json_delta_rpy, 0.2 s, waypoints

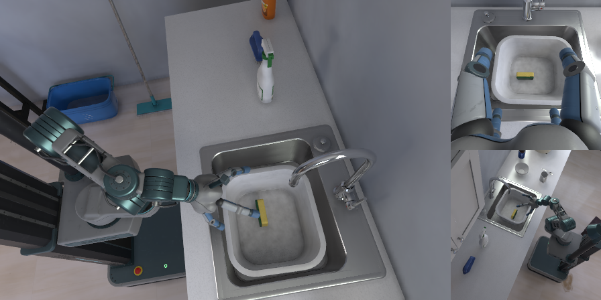R 517 -93 1052, 62 0 -79, -56 -71 -43, 160, tips 0 -93 158, 93 0 157, 0 94 157, -94 0 157. Camera 535 -327 1845, -2 45 -90, 98 -15 -9

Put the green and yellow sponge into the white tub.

{"done": true}
